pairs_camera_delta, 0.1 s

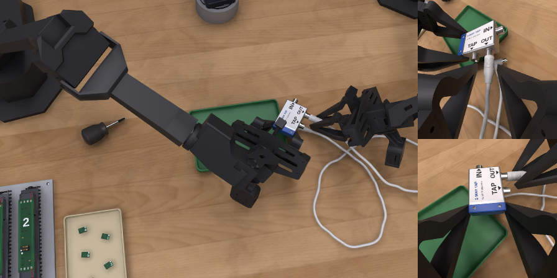R 144 -14 879, 43 -32 84, 85 46 -26, 44. L 215 -30 880, -74 15 65, 48 -56 68, 28. Camera 863, 0 -37 -93

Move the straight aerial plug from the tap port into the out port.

R: rotation rx=+0.0 ry=-0.1 rz=+0.0 grip=-4 | L: position x=+1 y=-3 z=-2 rotation rx=+0.3 ry=+0.4 rz=+0.5 grip=-1
